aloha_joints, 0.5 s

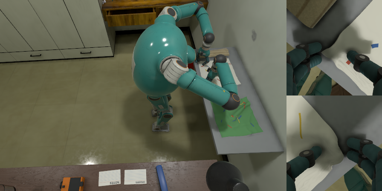R joints 69 41 -70 119 -109 92 45, 328 -75 847, -2 -2 -100, -71 -70 3, 39, tips 0 -29 145, 12 28 147, -12 28 147. L joints 71 55 -77 128 -108 83 44, 313 137 847, 0 0 -100, 71 -70 0, 40, tips 0 29 145, 12 -28 147, -12 -28 147. Torso joints 483. Base. Camera -124 -782 1840, -3 53 -85, 100 -2 -5
[1.245, 0.964, -1.338, 2.240, -1.881, 1.444, 0.765, 0.31, 0.000, 0.029, 0.145, 0.012, -0.028, 0.147, -0.012, -0.028, 0.147, 1.208, 0.715, -1.220, 2.075, -1.895, 1.613, 0.783, 0.31, 0.000, -0.029, 0.145, 0.012, 0.028, 0.147, -0.012, 0.028, 0.147, 0.483, 0.000, 0.000, 0.000]

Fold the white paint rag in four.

[1.244, 0.964, -1.339, 2.242, -1.884, 1.444, 0.767, 0.24, 0.000, 0.024, 0.145, 0.012, -0.023, 0.146, -0.012, -0.023, 0.146, 1.208, 0.716, -1.223, 2.075, -1.894, 1.615, 0.782, 0.23, 0.000, -0.024, 0.146, 0.012, 0.023, 0.147, -0.012, 0.022, 0.147, 0.482, 0.000, 0.000, 0.000]
